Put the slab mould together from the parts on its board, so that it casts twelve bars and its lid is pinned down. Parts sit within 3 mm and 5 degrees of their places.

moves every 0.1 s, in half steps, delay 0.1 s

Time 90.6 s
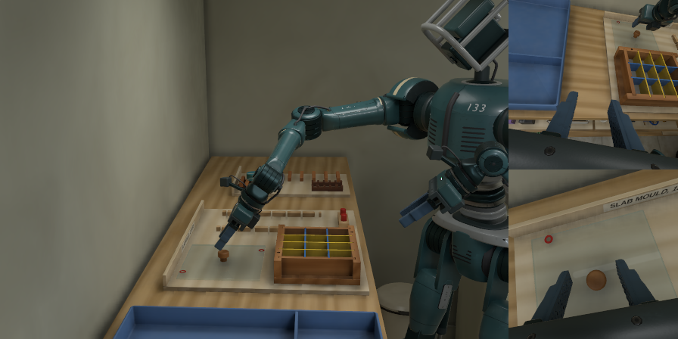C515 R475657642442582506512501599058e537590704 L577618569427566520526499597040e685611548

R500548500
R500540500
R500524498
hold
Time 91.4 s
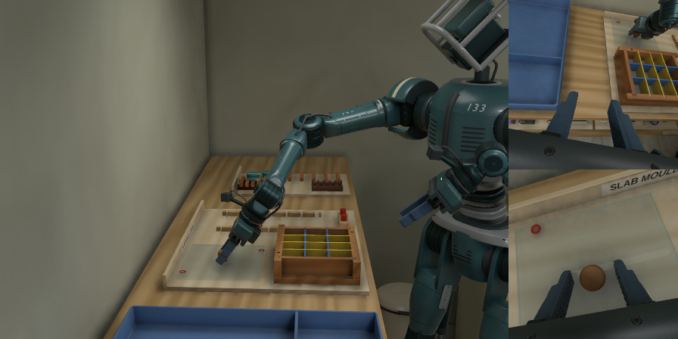C515 R475667642443582506512501599045e538596701 L577618569427566520526499597040e685611548

R500500500500500500460
R500500500500500500464
hold
R500500500
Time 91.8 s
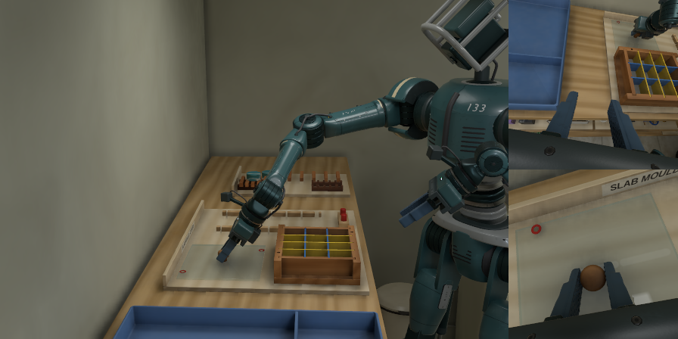C515 R475667642443582506512501599029e538596701 L577618568427566520526499597040e685611548

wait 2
R502474500
R508446500
R514424499
R524420497e493450522
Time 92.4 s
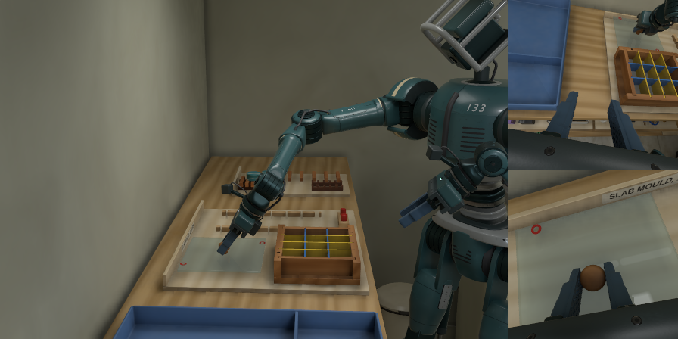C515 R477658642443582506512501599029e537591704 L577618569427566520526499597040e685611548

R542426496
R564440495
R584466494
R598488493
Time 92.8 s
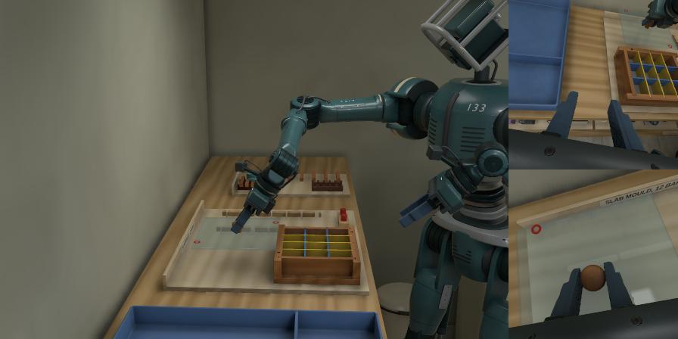C515 R490645640442582506512501599029e536583709 L577618569427566520526499597040e685611548

R607502491
R607504489
R609504490
R609502492e501498474
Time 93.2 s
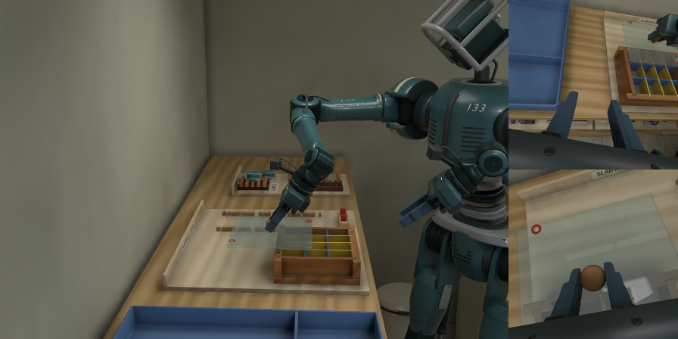C515 R514646638442581506512501599029e536583707 L577618568427566520526499597040e685611548

R607502491
R601506491
R576518494
R546528496
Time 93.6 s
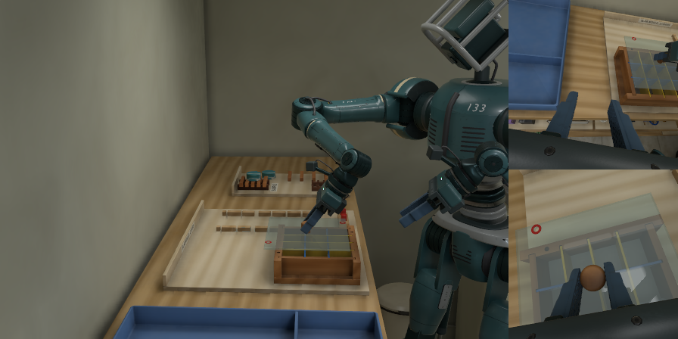C515 R534648637442581506512501599029e537585700 L577618568427566520526499597040e685611548

R520522499
hold
R502500500
hold
hold
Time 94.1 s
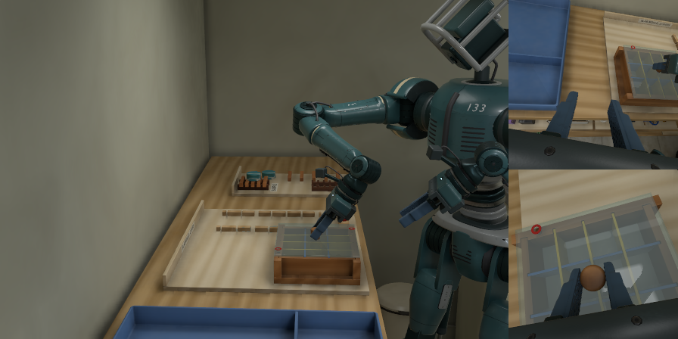C515 R537651637443582506512501599029e537587699 L577618568427566520526499597040e685611548

R500500498
R502502498
R502504500
hold
R500500500
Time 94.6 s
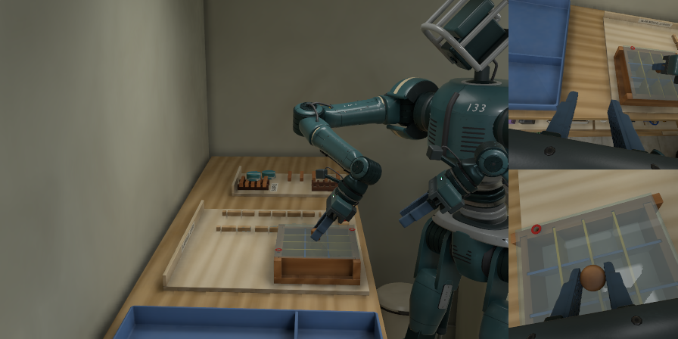C515 R537651636443582506512501599029e538587699 L577618568427566520526499597040e685611548

hold
hold
R500500500500500500514
hold
hold
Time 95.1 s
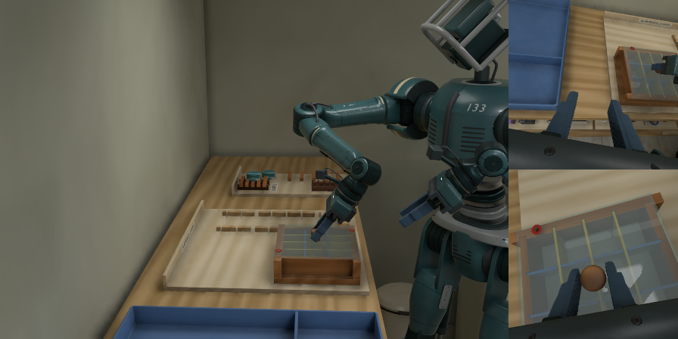C515 R537651636443582506512501599041e537587699 L577618569427566520526499597040e685611548

hold
R500496500
R500476500
R500456502500498500500
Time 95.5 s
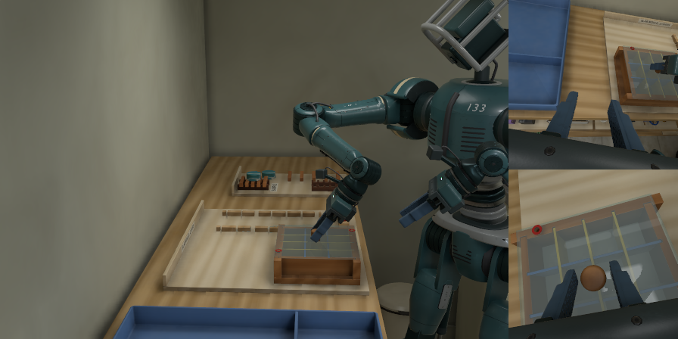C515 R537651636443582506512501599043e538587699 L577618568427566520526499597040e685611548

R495454514500488500500
R493464528500476498500
R488482537500470498500
R488494541500466500500e494484580
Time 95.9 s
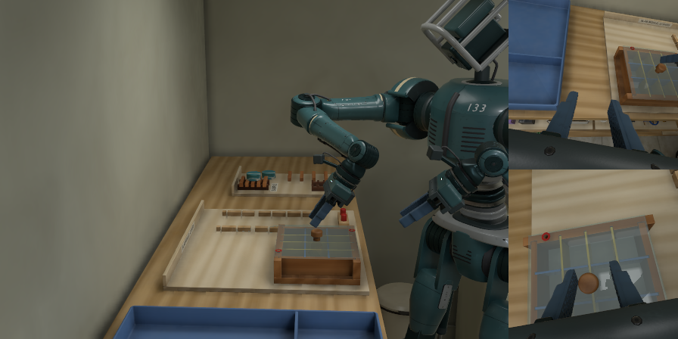C515 R535642642443582497497501600043e536581710 L577618569427566520526499597040e685611548

R488500541500466500500e498486584
R490500542500466498500
R490502544502464498500
R490502542500464498500
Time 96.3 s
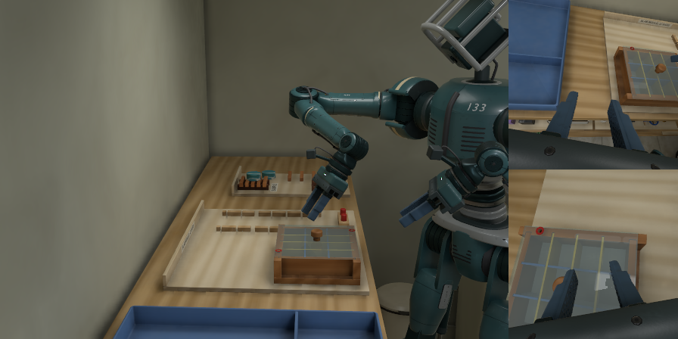C515 R533642651446582483470501595043e537579729 L577618569427566520526499597040e685611548

R490500542500466498500
R490500544502466500500
R490500542500466500500
R492502542500464498500
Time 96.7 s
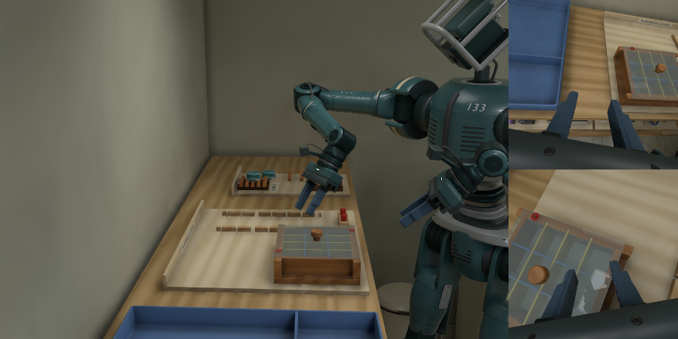C515 R531642660452582469446501584043e543580749 L577618568427566520526499597040e685611548

R492500544502464498500
R492500544502466500500
R492510544500466500500
R492520540500466498500
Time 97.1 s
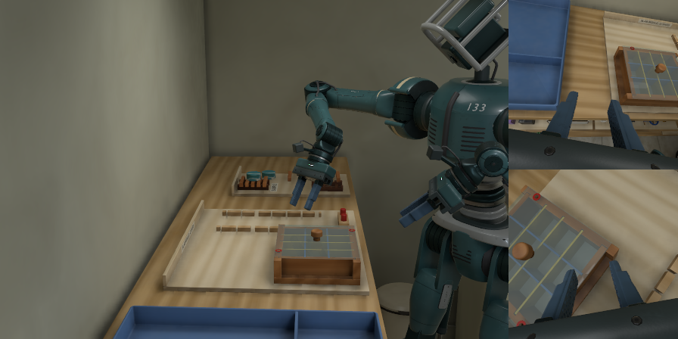C515 R529642670462583458426501567043e554581766 L577618568427566520526499597040e685611548

R493536528500476500500
R497548514502488500500
R500534506502496500500
hold
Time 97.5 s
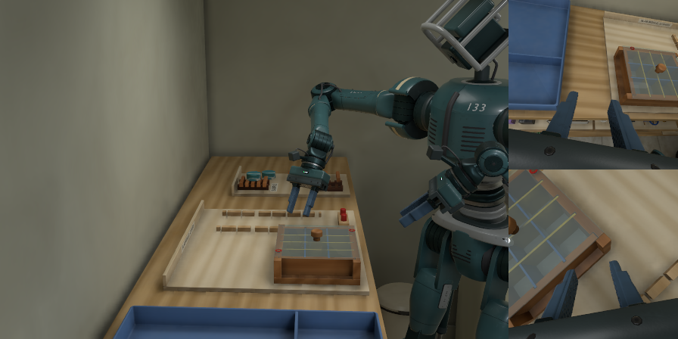C515 R528650673468583454419500558043e558583770 L577618568427566520526499597040e685611548

R500500502500500500500
R500500500
B500500499
B498504493
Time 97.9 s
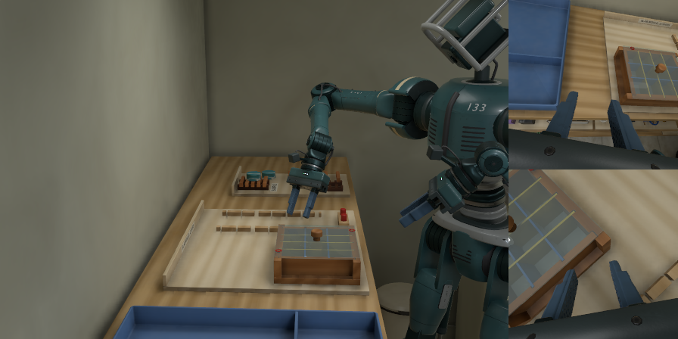C515 R528650674468583454419500558043e558583770 L577618569427566520526499597040e685611548

B495510481
B492518467
B490524456
B489529447
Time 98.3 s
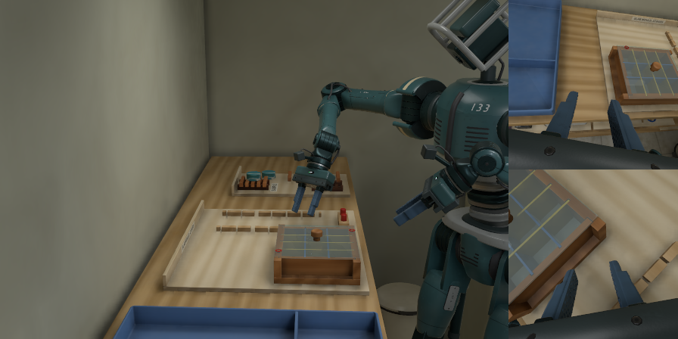C515 R535650681464583457424500565043e573583774 L574618572429566526535499594040e680611542

B487532440
B487533437
B487533438
B487531442
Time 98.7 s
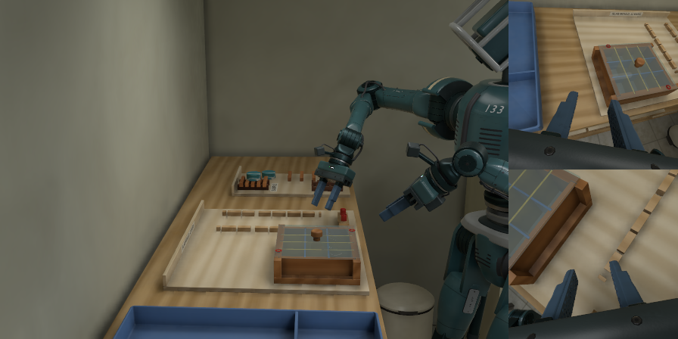C515 R551650694456583465438500578043e605583778 L568618580436566539551499586040e667611530

B489528449
B491522459
B493516470
B496509483
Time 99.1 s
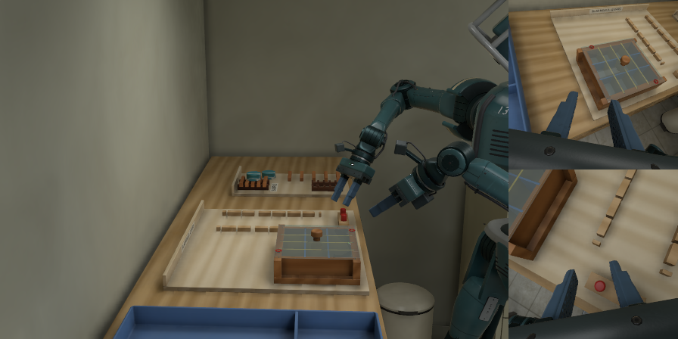C515 R563650701452583471449500586043e628583778 L566618585441566547562499578040e657611524

hold
hold
hold
hold
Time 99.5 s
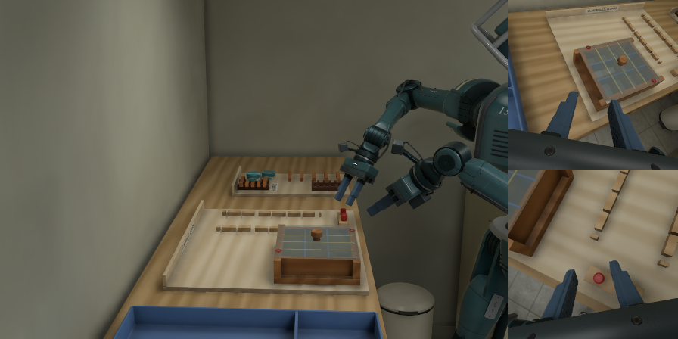C515 R564650701452583471449500586043e630583777 L565618586442566548563499578040e656611523

hold
hold
hold
R501516502
R501532502
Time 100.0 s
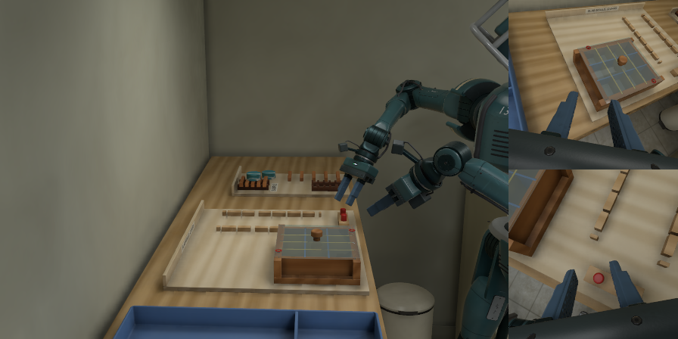C515 R564650701452583471449500586043e630583777 L565618586442566548563499578040e656611523

R501544502
R501544502500502500500
R501538502
R503528501
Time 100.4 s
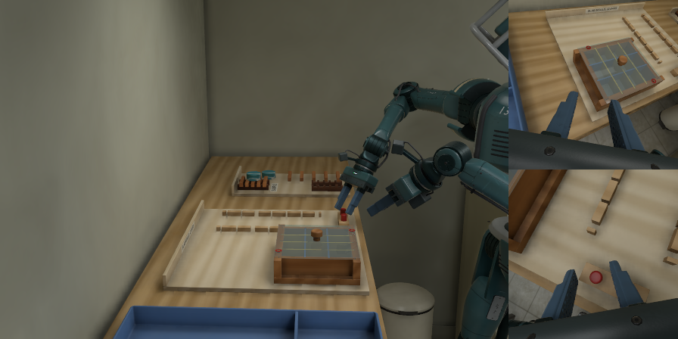C515 R564658702452583472450500587043e627585776 L565618586442566548563499578040e656611523

R503516501
hold
hold
R500500500500500500460
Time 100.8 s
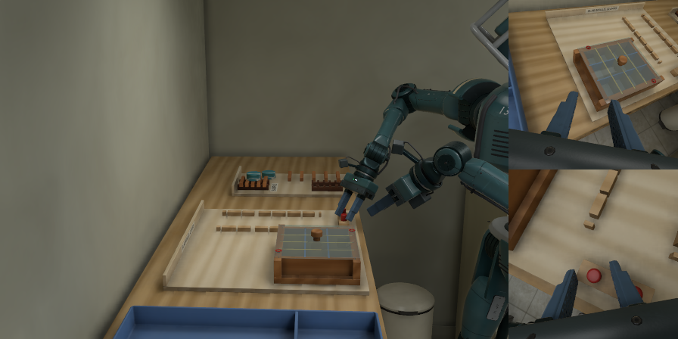C515 R564662702452583472450500587043e626586776 L565618586442566548563499578040e656611523

R498500501500500500460
R500500500500500500460
R500500500500500500467
hold
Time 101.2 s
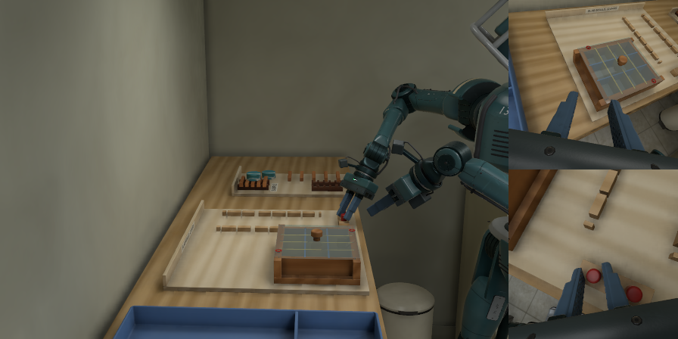C515 R564662702452583472450500587018e626586776 L565618586442566548563499578040e656611523

R500500500
hold
hold
R500488500
R500476500
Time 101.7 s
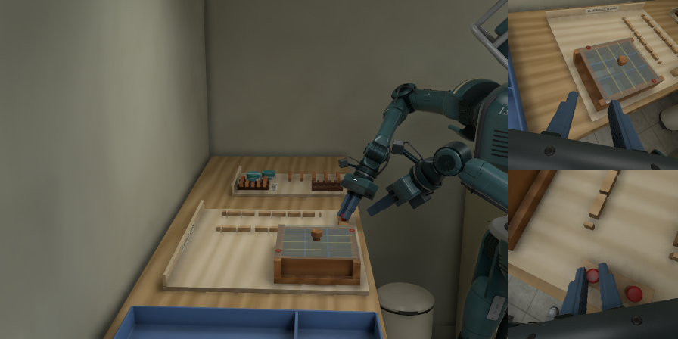C515 R564661702452583472450500587016e627586776 L565618586442566548563499578040e656611523

R500464500
R499456496
R501448485
R500442468
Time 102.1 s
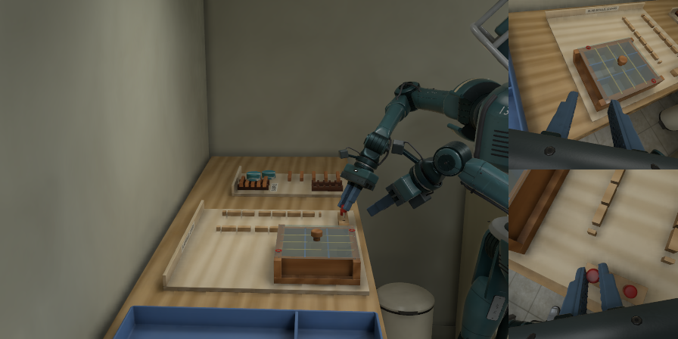C515 R564652701452583472450500587016e629584777 L565618586442566548563499578040e656611523

R503446445e463482482 Le500500500
R505454429e442480471
R506468416e426486458
R506482410e416486442
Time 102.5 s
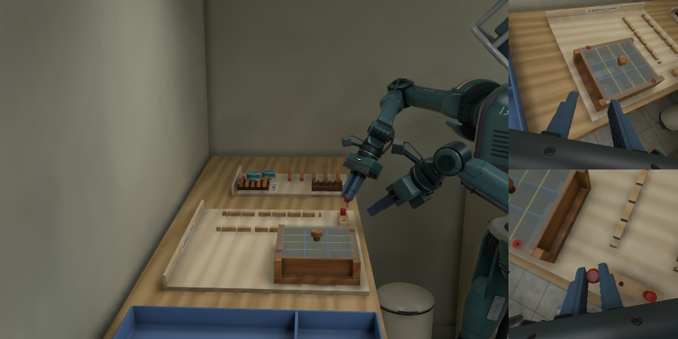C515 R565642686452583472450500587016e617581771 L565618586442566548563499578040e656611523

R505494406
R506500405
R507504407
R504504411e434500418
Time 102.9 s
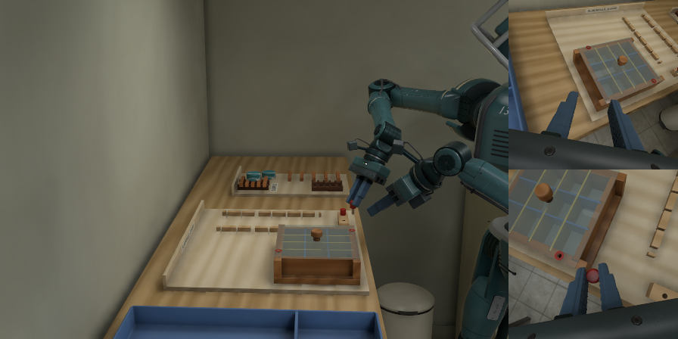C515 R566642666452583472450500587016e598580754 L565618586442566548563499578040e656611523

R504510428e451504429
R505514451e469508448
R503510475
hold
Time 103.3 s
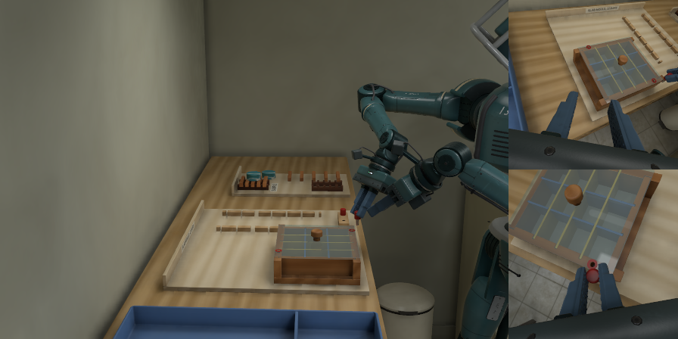C515 R567644654452583472450501587016e590581742 L565618586442566548563499578040e656611523

hold
hold
R490504495
R479506489
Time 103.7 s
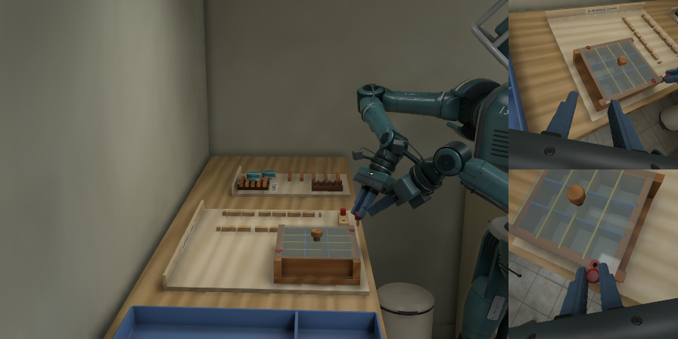C515 R566644654452583472450501587016e590581742 L565618586442566548563499578040e656611523

R479508489
R486508492
R495508498
R498512501
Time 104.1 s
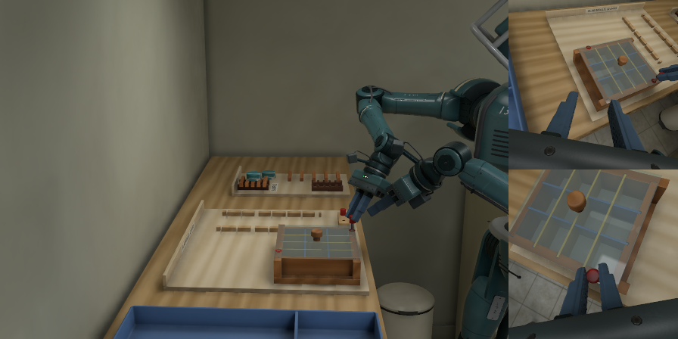C515 R563646652452583472450501587016e589582740 L565618586442566548563499578040e656611523

R500516500
R500518500
R500520500
R500518500
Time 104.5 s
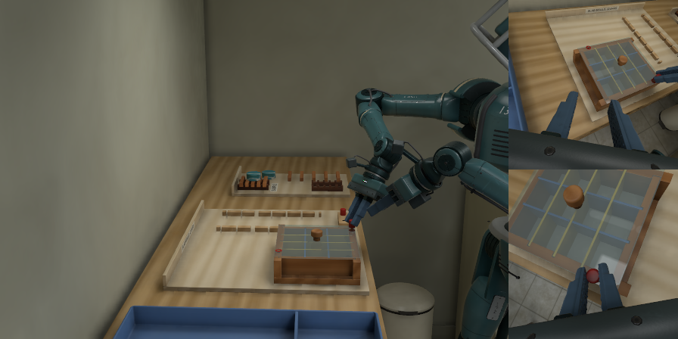C515 R563650652452583472450501587016e589585740 L565618586442566548563499578040e656611523

R500510500
hold
hold
R500502500500498500516
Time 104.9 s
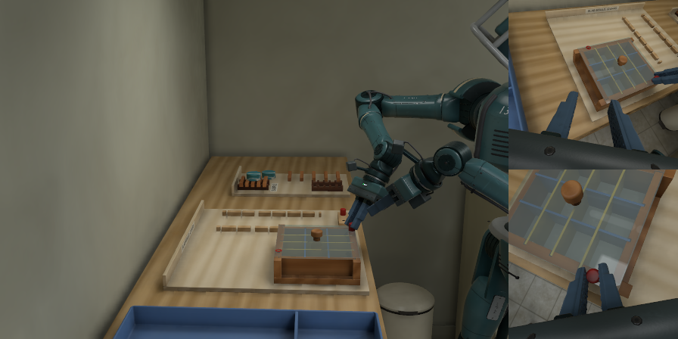C515 R563651652452583472450501587016e589586740 L565618586442566548563499578040e656611523

hold
hold
hold
R499486503500502500511
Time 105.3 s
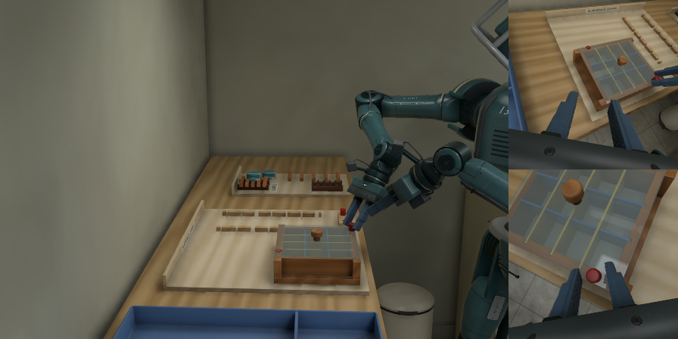C515 R563651652452583471449501586032e589586740 L565618586442566548563499578040e656611523

R501462508e504472511 Le498500501
R501458532e518468536
R502476572e543482572
R502494600e564494593
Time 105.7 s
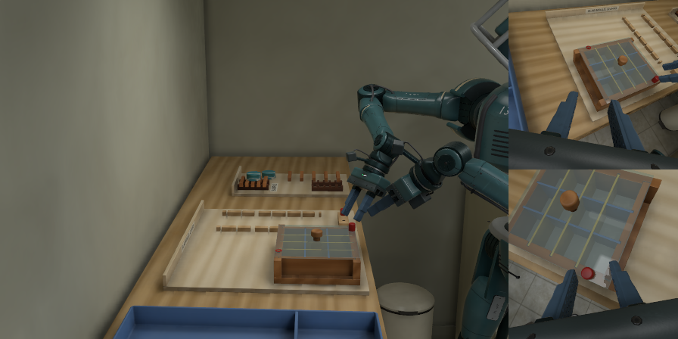C515 R563645660452583472450501587043e594581748 L565618585442566548563499578040e656611523

R503500608e579498598
R502502606e587498593
R504502606
R502502606
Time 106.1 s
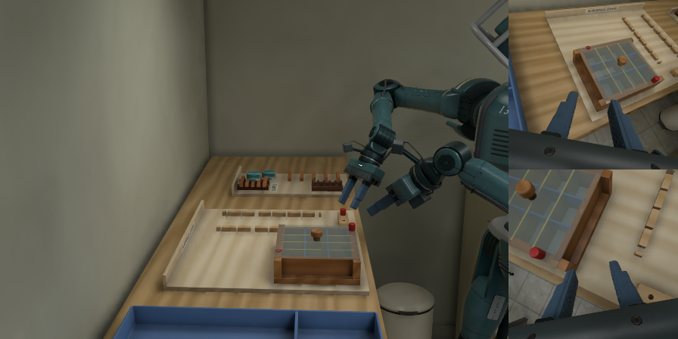C515 R564645683452583471450501587043e613581768 L565618586442566548563499578040e657610523

R503502608
R502504606
R502510606
R501524587
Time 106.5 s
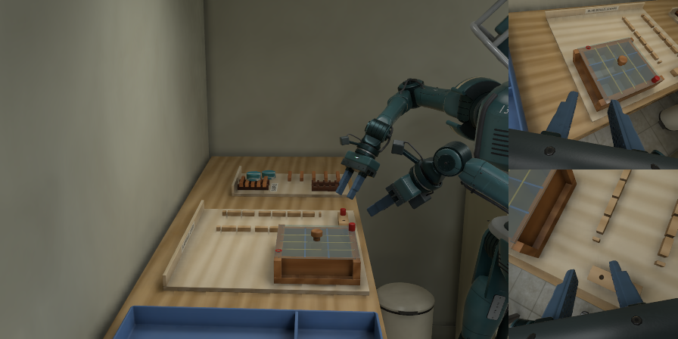C515 R565646707451583472450500587043e637583780 L566618586442566548563499578040e657610523

R502542555
R499540526
R499520509
hold
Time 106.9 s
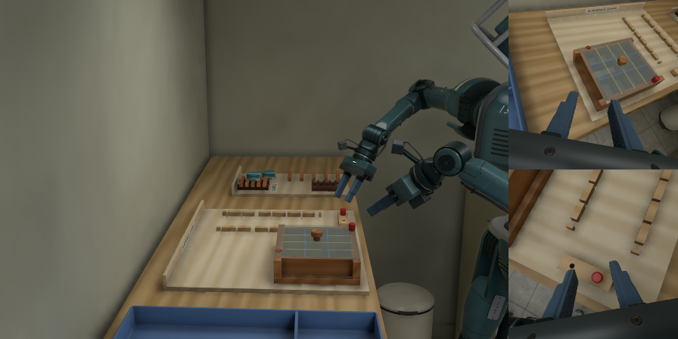C515 R565652715451583472450500587043e642584781 L565618586442566548563499578040e657610523

hold
hold
R500522500
R500542500
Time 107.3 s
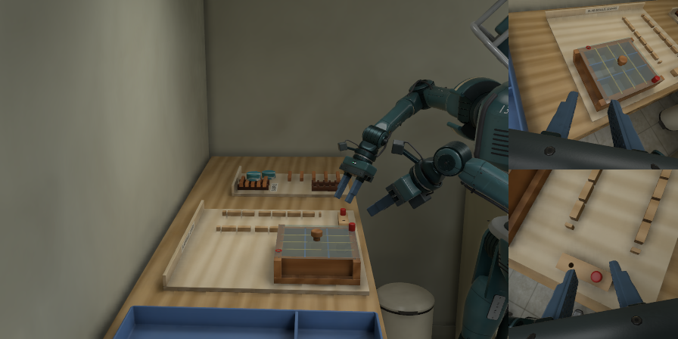C515 R565653715451583472450500587043e642584781 L565618586442566548563499578040e657610523

R500548500
R500540500
R502522499
hold
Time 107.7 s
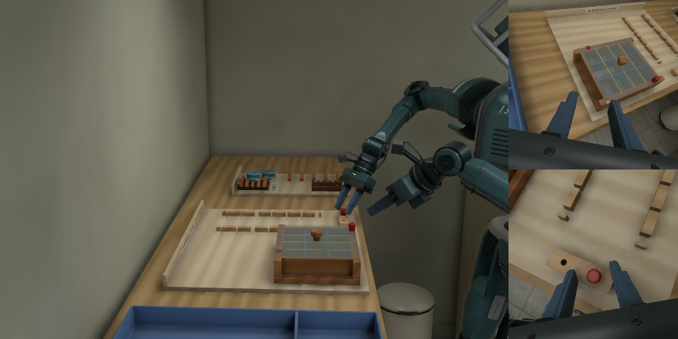C515 R565662714452583472450500587043e638584780 L565618586442566548563499578040e657610523

R500500500
R500500500500500500460
R500500500500500500460
R500500500500500500463
hold
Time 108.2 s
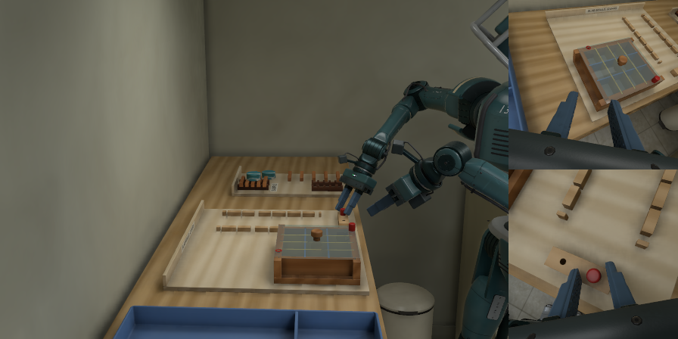C515 R565663714451583472450500587024e637585780 L565618586442566548563499578040e657610523

hold
hold
hold
hold
R500488500
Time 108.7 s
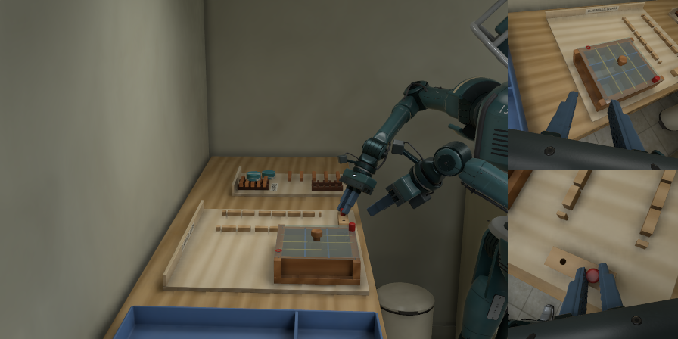C515 R565663715451583472450500587016e637585780 L565618586442566548563499578040e657610523

R500476500
R500464500
R499456496
R490444480
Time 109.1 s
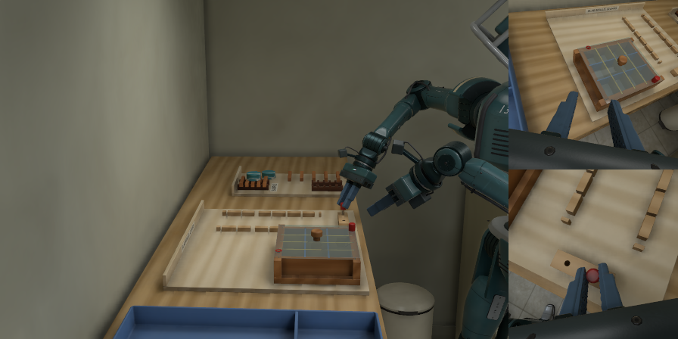C515 R565655714451583472450500587016e640584781 L565618586442566548563499578040e657610523

R481438462
R469442441
R461454425e418484470 Le499500498
R453470411e396478452
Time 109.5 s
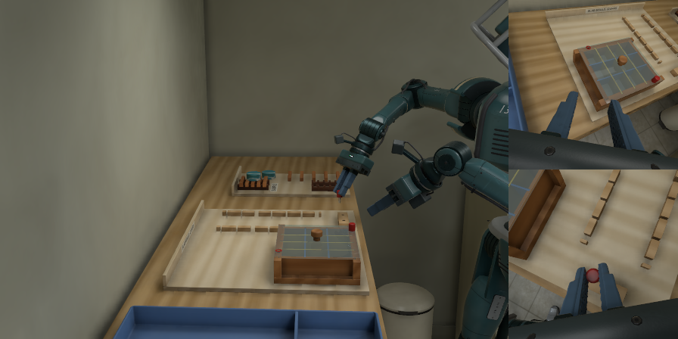C515 R559643702452583472450500587016e629582777 L566618586442566548563499578040e657610523

R451484405e393478440
R452496403
R451500405
R450502404
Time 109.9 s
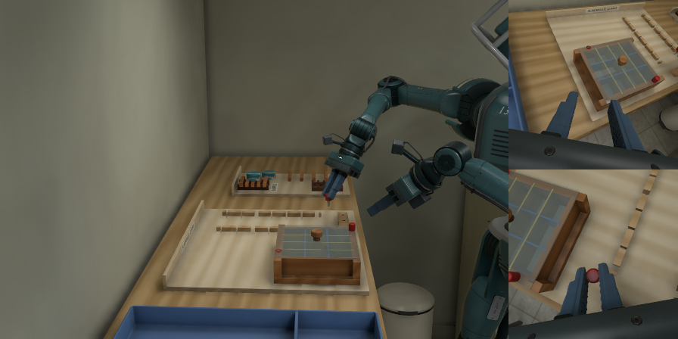C515 R548641682452583472450500587016e606578763 L565618586442566548563499578040e656610523

R450502404e424494414
R452500403e434492412
R450498404e441500409
R450500404e449504406 Le501502502
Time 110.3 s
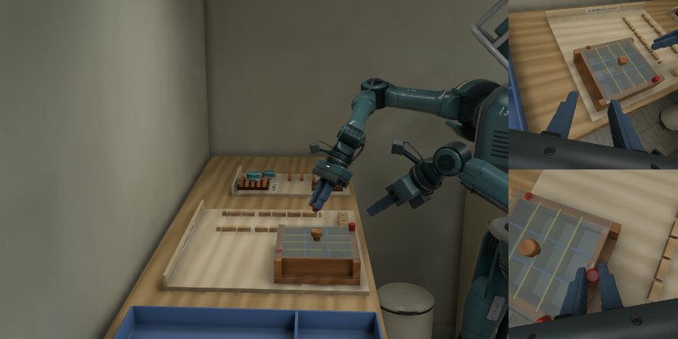C515 R537641660452583472450501587016e591578743 L565618586442566548563499578040e657610523

R450502404e458502403
R450502404
R450498404
R451500405
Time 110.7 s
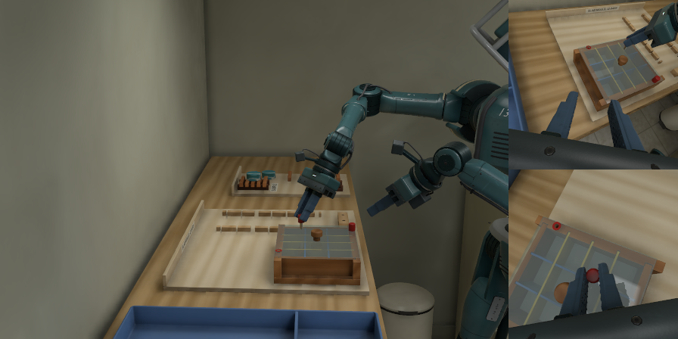C515 R525642639453583472450501587016e582579721 L565618586442566548563499578040e656612523

R452502409
R461510425
R471516447
R485512473
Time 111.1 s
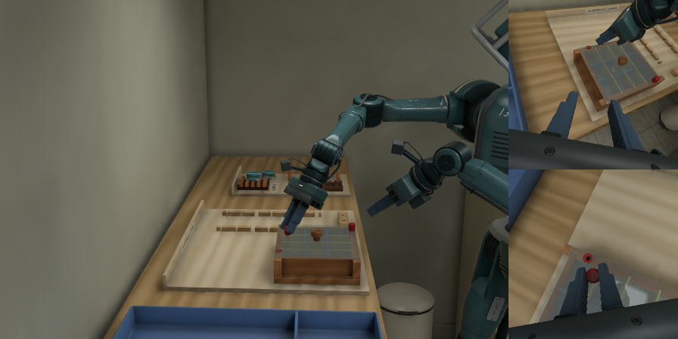C515 R517644622453583472450501587016e581584701 L565618586442566548563499578040e656611523

R495504493
hold
hold
hold
hold
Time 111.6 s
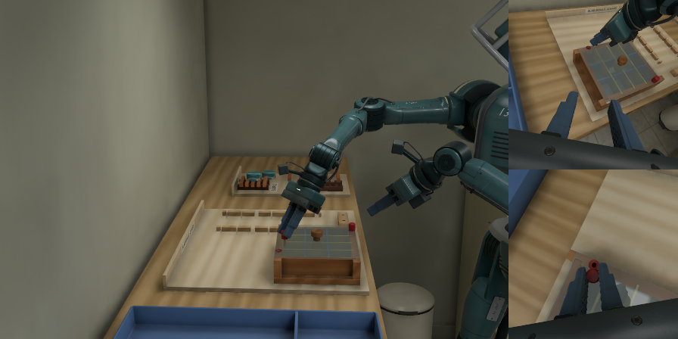C515 R516644621452583471450501587016e581584700 L565618586442566548563499578040e656612523

R489502494
R478504487
R480506486
R486506492
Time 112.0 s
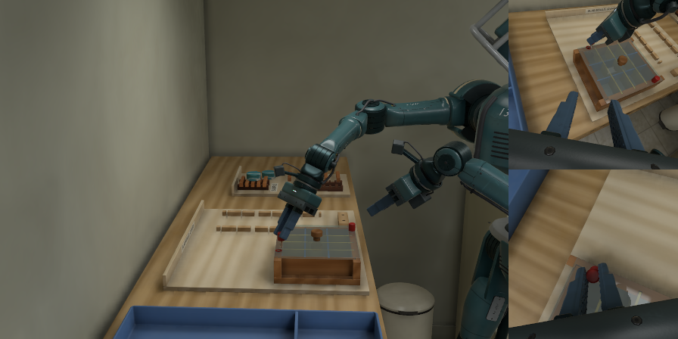C515 R513645620453583472450501587016e581586696 L565618586442566548563499578040e656612523

R494508496
R497512499
R500518500
R501520502
